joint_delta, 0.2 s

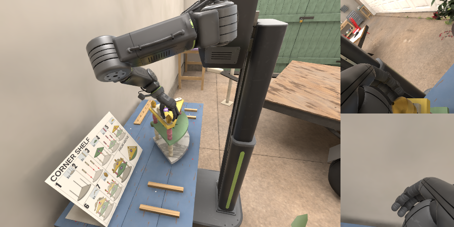R joints 23 111 -50 123 101 -11 38, 421 -380 471, 14 52 -85, 96 -26 0, 30, tips 13 18 104, 17 61 105, 3 60 105, -10 61 102, -24 62 92. L joints 80 31 -123 117 102 -69 -111, 248 125 283, 0 0 -100, 99 -15 0, 34, tips 13 -16 105, 20 -62 105, 5 -62 105, -8 -33 52, -18 -33 47. Torso joints 933. Base. Camera 87 742 729, 20 -81 -55, -98 -21 -4

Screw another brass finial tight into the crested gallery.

R499500501501498501502501t500500500i500500500m500499500r500499500l500500500 L499526502504510531538499t500500500i500500500m500500500r500500502l500500501 B500500500
